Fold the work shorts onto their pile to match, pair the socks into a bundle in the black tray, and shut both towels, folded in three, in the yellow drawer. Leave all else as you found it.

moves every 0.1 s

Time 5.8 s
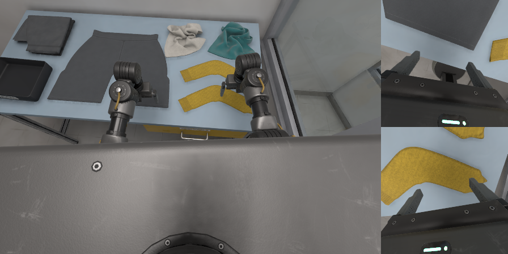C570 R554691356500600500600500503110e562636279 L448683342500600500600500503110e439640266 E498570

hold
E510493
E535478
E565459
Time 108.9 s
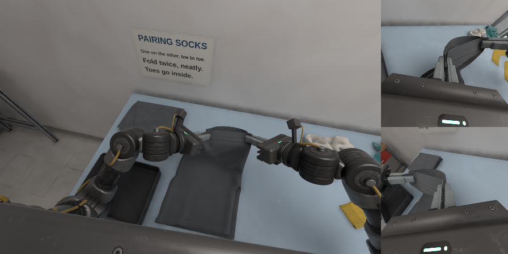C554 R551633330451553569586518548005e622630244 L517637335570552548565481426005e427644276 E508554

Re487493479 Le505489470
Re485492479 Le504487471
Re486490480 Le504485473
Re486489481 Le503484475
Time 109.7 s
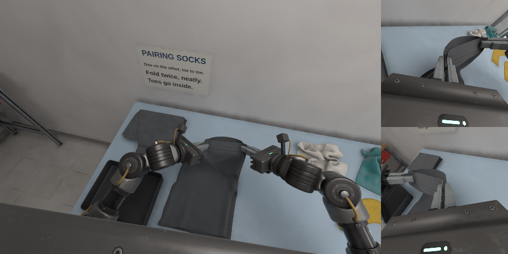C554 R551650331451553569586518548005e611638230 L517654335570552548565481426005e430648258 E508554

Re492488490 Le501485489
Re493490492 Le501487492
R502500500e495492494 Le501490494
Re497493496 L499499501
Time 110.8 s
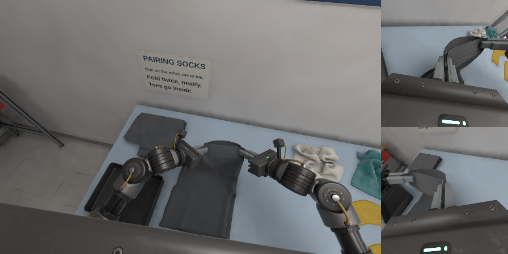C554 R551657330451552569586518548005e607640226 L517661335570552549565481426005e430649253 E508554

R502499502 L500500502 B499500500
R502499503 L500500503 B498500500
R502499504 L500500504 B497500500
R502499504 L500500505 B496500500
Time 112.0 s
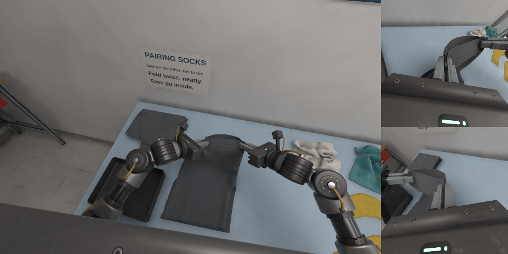C554 R553657338451553569586518547005e607640233 L518661343570552549565481426005e432648260 E508554

R503499513 L501500514 B487500500
R503499514 L501500514 B487500500
R504499515 L501500515 B486500500
R504499515 L501499516 B486500500
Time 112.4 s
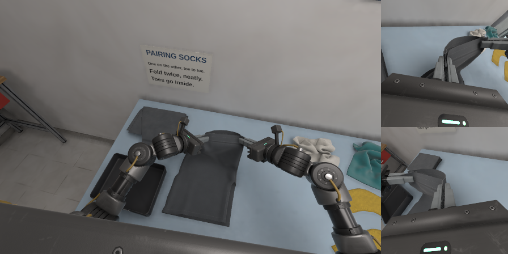C554 R553657344451552569586518548005e607639239 L519661349570552549565481426005e433647266 E508554

R504499517 L502500517 B485500500
R504499517 L501500518 B484500500
R504499518 L501500518 B483500499
R504499517 L502499519 B483500499
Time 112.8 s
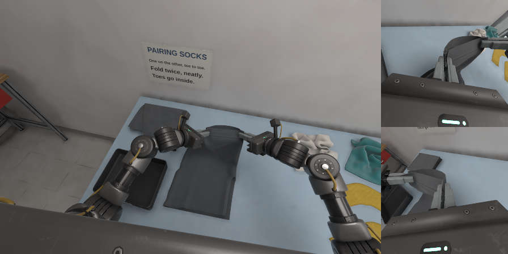C554 R554657350451553569586518548005e606638244 L519661355570552549565481426005e435645271 E508554

R504499518 L502499519 B483500500
R504499519 L502499520 B482500500
R504499519 L501500519 B482500500
R504499519 L501500519 B482500500
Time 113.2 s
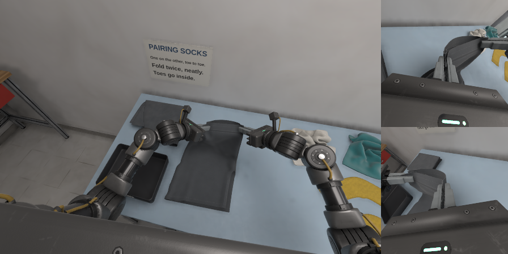C554 R555657358451553569586518548005e605637251 L521661362570552549565481426005e437643277 E508554

R504499519 L502499520 B482500500
R505498519 L502499520 B482500500
R505498519 L502499520 B482500500
R504499520 L502500520 B482500500
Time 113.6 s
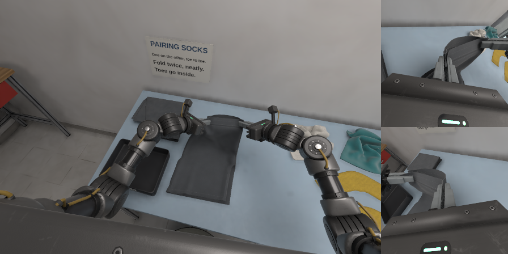C554 R556657366451552569586518548005e604635258 L522661371570552549565481426005e439640285 E508554

R504499519 L502500519 B482500500
R504499520 L502500520 B482500500
R504499519 L502499519 B482500500
R504498519 L502499519 B482500500
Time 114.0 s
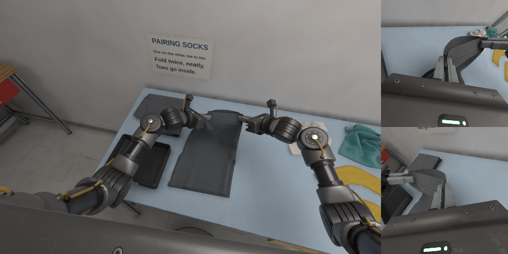C554 R557657374451553569586518548005e603633265 L523661379570552549565481426005e441637291 E508554

R505499518 L502499519 B483500499
R504499518 L502499518 B483500499
R504499517 L501499518 B484500500
R503499517 L501500517 B484500500
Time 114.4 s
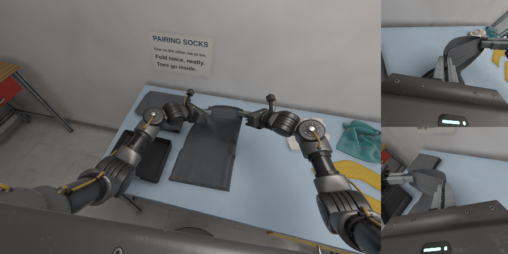C554 R559657381451552569586518548005e602630271 L524661386570552549565481426005e443633297 E508554

R503499516 L501500516 B485500500
R504500515 L501500516 B485500500
R504499515 L501499515 B485500500
R504498514 L501499514 B486500500
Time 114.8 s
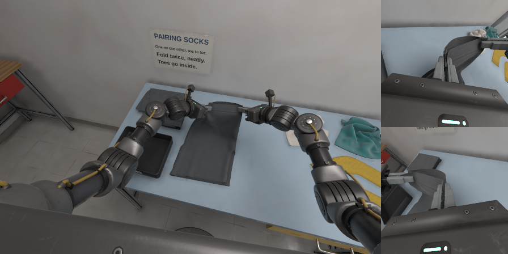C554 R559657387451552569586518548005e601627277 L525661392570552549565481426005e445629303 E508554

R503499513 L501500513 B487500500
R503499513 L501500513 B488500500
R503499512 L501500512 B489500500
R503499511 L501499512 B490500500
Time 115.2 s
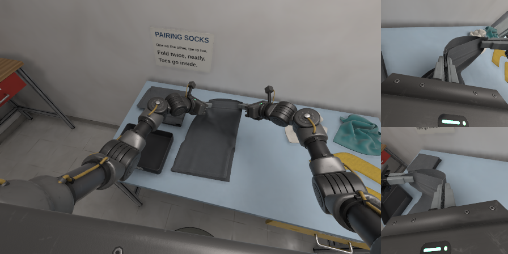C554 R560657392451552569586518547005e600624282 L526661397570552549565481426005e448625307 E508554

R503499509 L500500510 B491500500
R503499508 L500499509 B491500500
R503499508 L500500507 B492500500
R502499507 L500499507 B493500500
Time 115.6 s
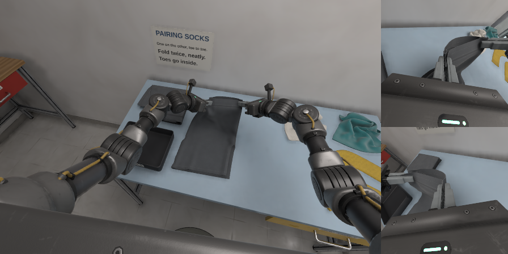C554 R561657395451552569586518547005e599621285 L526661400570552549565481426005e449622310 E508554

R502499506 L500500506 B495500500
R502499505 L500500505 B496500500
L500500504 B497500500
R502500502 B497500500
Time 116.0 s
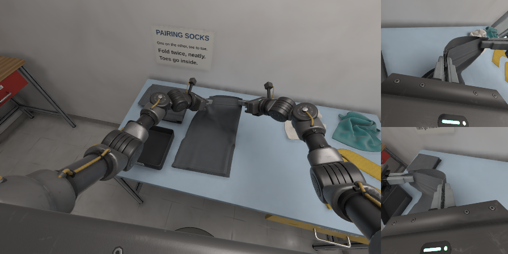C554 R561657397451553569586518547005e598620287 L526661402570552549565481426005e450620312 E508554

L499500501
R501499500
hold
hold
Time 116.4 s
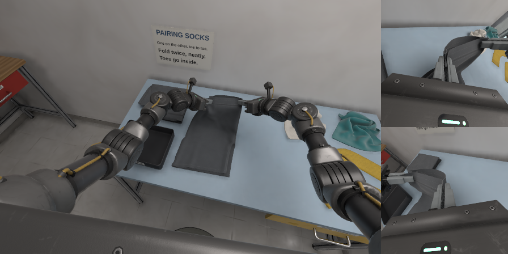C554 R561657397451553569586518547005e598620287 L526661402570552549565481426005e450619312 E508554

hold
hold
hold
R497496491502499499500 L499496491502501501500
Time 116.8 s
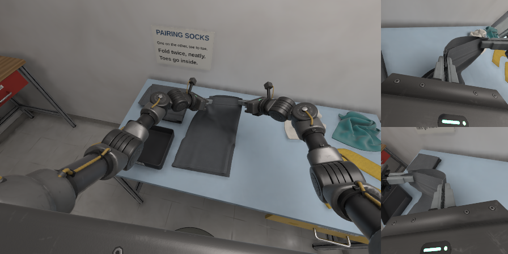C554 R561657397451552569586518548005e598620287 L526661402570552549565482426005e450619312 E508554

R494492483503497498500 L498493483504503502500
R495491481504496497500 L497491481505504502500
R497490485504496497500 L498490486505504502500
R498491488504496497500 L498491489505504502500
